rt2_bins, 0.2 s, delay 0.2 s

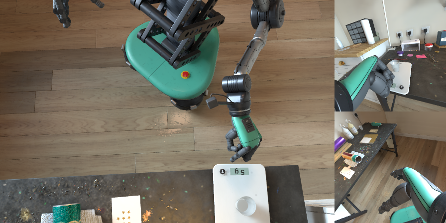R 410 -13 274, 11 72 -68, 81 -47 -36, 96, tips 15 -12 123, 21 106 124, 4 106 125, -13 107 122, -28 104 102. L 401 560 110, 56 21 -80, -18 -91 -37, 0, tips 21 -44 80, 18 -47 124, 6 -44 74, -10 -40 66, -22 -38 60. Camera 609 482 985, -20 -18 -96, -67 74 0

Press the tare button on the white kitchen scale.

0 128 128 128 128 128 128 0 128 128 128 128 128 128 128 128 128 128 128 128 128 128 128 133 131 114 147 132 132 255 128 128 128 128 128 128 128 128 128 128 128 128 128 128 128
